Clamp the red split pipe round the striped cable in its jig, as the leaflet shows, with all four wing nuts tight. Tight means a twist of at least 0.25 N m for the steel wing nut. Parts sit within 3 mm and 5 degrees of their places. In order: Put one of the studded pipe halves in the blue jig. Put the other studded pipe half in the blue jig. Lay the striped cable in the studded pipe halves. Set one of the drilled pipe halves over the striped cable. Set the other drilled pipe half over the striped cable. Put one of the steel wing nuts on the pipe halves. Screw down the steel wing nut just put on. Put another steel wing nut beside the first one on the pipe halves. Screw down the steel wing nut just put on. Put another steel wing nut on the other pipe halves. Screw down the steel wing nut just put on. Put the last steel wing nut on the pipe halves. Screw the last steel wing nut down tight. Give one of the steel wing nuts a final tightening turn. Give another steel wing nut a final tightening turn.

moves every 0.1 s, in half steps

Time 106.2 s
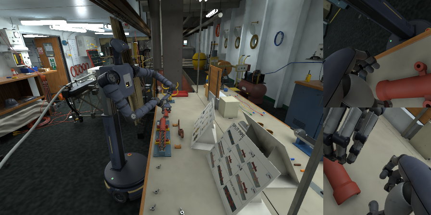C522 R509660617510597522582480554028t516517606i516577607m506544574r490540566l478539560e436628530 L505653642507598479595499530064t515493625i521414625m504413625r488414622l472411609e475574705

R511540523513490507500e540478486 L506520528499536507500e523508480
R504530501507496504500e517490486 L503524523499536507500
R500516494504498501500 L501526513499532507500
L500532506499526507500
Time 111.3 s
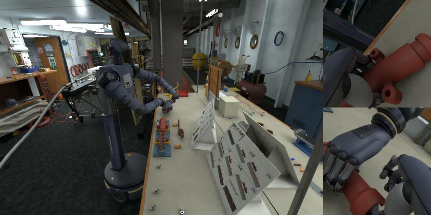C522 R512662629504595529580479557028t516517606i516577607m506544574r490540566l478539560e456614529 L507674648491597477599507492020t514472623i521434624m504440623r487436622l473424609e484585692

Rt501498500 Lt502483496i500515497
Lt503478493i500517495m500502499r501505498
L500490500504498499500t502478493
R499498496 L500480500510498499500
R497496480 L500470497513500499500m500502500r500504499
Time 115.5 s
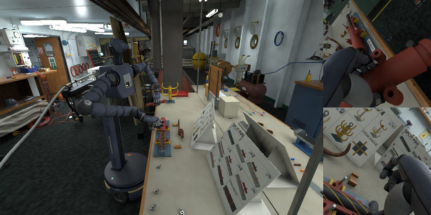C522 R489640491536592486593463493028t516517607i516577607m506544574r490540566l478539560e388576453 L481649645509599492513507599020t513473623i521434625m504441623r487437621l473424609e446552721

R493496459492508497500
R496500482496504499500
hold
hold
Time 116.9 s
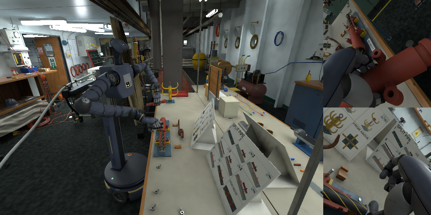C522 R488639486536591481592462491028t516517607i516577607m506544574r490540566l478539560e387575453 L482649646509599492513507599019t514473623i521435624m504441622r487437621l473424609e446552721

B500500488
B500500478
R499500496 B500500469
B500500461
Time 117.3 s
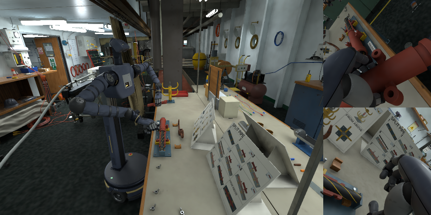C522 R480639479534591479591462484028t516517607i516577607m506544574r490540566l478539560e379574453 L485649639509599491521507598019t514473623i521435624m504441622r487437621l473424609e454552718

R497500497 L500492497 B500500453
B500500447
B500500440
B500500435
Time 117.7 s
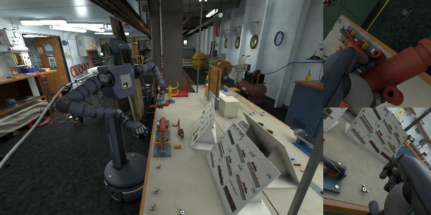C522 R460639466530591473587462469028t516517607i516577607m506544574r490540566l478539560e357574458 L492649623507599490537507593019t514473623i521435624m504441622r488437621l473424609e474552707

R496500499 L499494499 B500500430
B500500426
B500500423
B500500421
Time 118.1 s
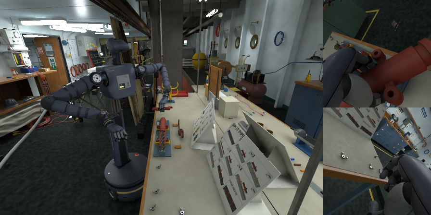C522 R429639455523591467578462450028t516517607i516577607m506544574r490540566l478539560e328574470 L497649600504599489557507582019t514473623i521435624m504441622r488438621l473424609e498553686

B500500419
B500500419
B500500420
B500500422
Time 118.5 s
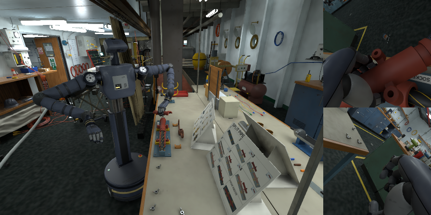C522 R395639451515591462563462432028t516517607i516577607m506544574r490540566l478539560e300574490 L496649574502599488576507565019t514473623i521435624m504441622r487437621l473424609e518553658

B500500425
B500500429
Lt501480495i500516496r501504498l499500500 B500500433
B500500439
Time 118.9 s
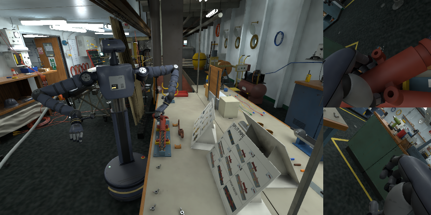C522 R365639454506591460547462420028t516517607i516577607m506544574r490540566l478539560e280574514 L490649553499599488588507548020t513473623i521435625m504441622r488438621l473424609e530553630

B500500445
R500498500 Lt502479494r500502499 B500500452
L500494503 B500500460
B500500468
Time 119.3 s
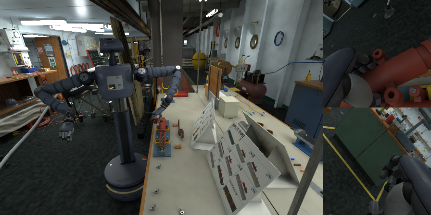C522 R346639460501591459535462415028t516517607i516577607m506544574r490540566l478539560e270574532 L484649541497599488593507535020t513473623i522435625m504442622r488438620l472424609e534552609

B500500476
R501500501 B500500485
R503500500 L500494503 B500500494
B506500499
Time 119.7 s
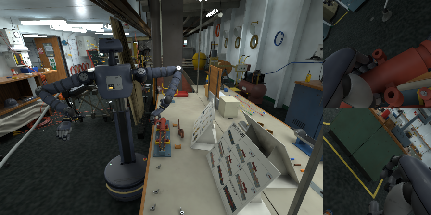C522 R341639462499591459532462413028t516517607i516577607m506544574r490540566l478539560e267574538 L482649537497599488595507531020t513473623i522435625m504442622r488438620l472424609e535552602

B517500500
B529500500
B540500500
B549500500
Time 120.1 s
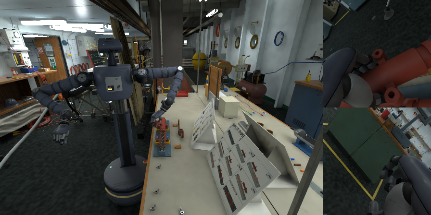C522 R344639448499591459532462413028t516517607i516577607m506544574r490540566l478539560e269574527 L485649524497599488595507531020t513473623i522435625m504442622r488438620l472424609e537552591

B556500500
Lt503479494i498517494r500501500l500501500 B561500499
B563500499
B562500499
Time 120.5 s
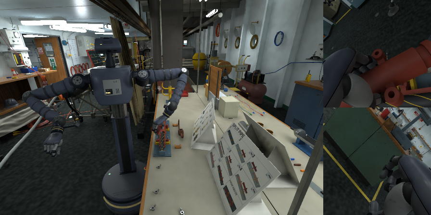C522 R349639421499591459532462413028t516517607i516577607m506544574r490540566l478539560e274574501 L490649497497599488595507531020t514473623i521435625m504442622r488438620l472424609e541552565

B558500499
B552500499
B544500500
B534500500
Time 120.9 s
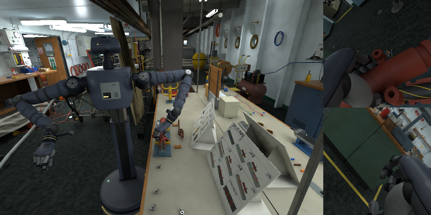C522 R352640399499592460532462413028t516517607i516577607m506544574r490540566l478539560e278575479 L493649475497599489595507531020t514473623i520435624m504442622r488437620l472424609e546552542

B522500500
B509500500
B501500503
B499500510
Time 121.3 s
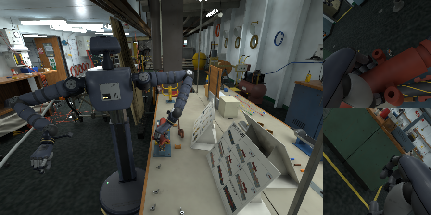C522 R353639396499591459532462413028t516517607i516577607m506544574r490540566l478539560e279575473 L494649472497599488595507531020t514473623i520435624m504442622r488437620l472424609e547552536

B500500519
L501494499 B500500527
R501502496 B500500534
L501494501 B500500541
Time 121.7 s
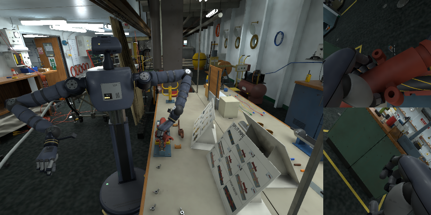C522 R365640391503591460540462416028t516517607i516577607m506544574r490540566l478539560e283575463 L499649479498599488592507540020t514473623i520435624m504442622r488437620l472424609e545552547

R500498503 B500500548
B500500554
B500500559
B500500565
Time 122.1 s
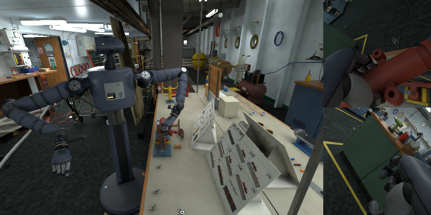C522 R389639386509591461553462424028t516517607i516577607m506544574r490540566l478539560e295575444 L505649496500599488583507555020t514473623i520435624m504442622r488437620l472424609e540552569

R500500500 L499494501 B500500570
B500500573
B500500576
B500500579
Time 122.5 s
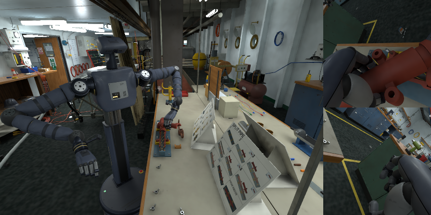C522 R421639386518591464569462439028t516517607i516577607m506544574r490540566l478539560e316575421 L509649519503599488569507572020t514473623i520435624m504442622r488437620l472424609e527552597

R500500500 B500500581
B500500582
B500500582
B500500582
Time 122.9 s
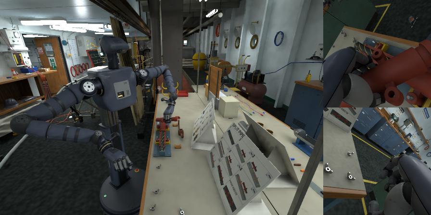C522 R456639394527591469582462458028t516517607i516577607m506544574r490540566l478539560e345575401 L508649545506599489549507587020t514473623i520435624m504442622r488437620l472424609e505552625

B500500580
B500500578
B500500575
B500500572
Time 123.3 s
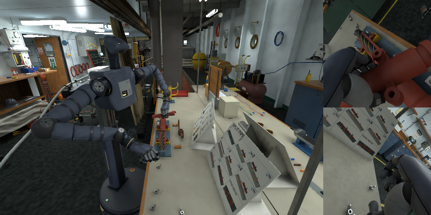C522 R486639409533591477590462478028t516517607i516577607m506544574r490540566l478539560e377575390 L500649568508599491527507596020t514473623i520435624m504442622r488438620l472424609e479552645

B500500568
B500500563
B500500557
R497498497 B500500550
